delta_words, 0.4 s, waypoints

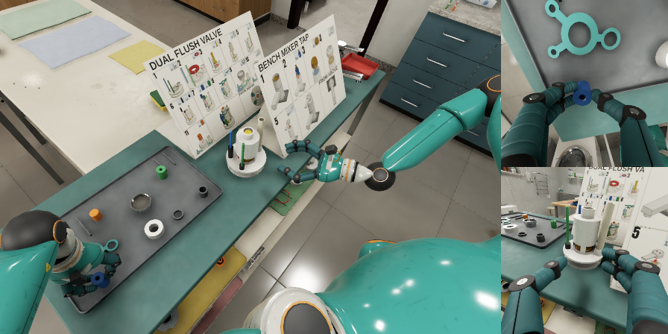R 139 578 461, -89 24 38, 35 -15 92, 50, tips 0 -34 146, 12 33 147, -12 33 146. L -284 620 150, 1 100 0, 85 -1 53, 18, tips 0 17 145, 12 -18 147, -12 -18 146. Base. Camera 666, 5 80 59, 100 -6 0

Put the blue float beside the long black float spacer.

R left 1 open 1t500500500i500500500m500500500 L right 40 up 50 away 50 ccw 6 close 14t500492497i500507498m500505498 B500500500
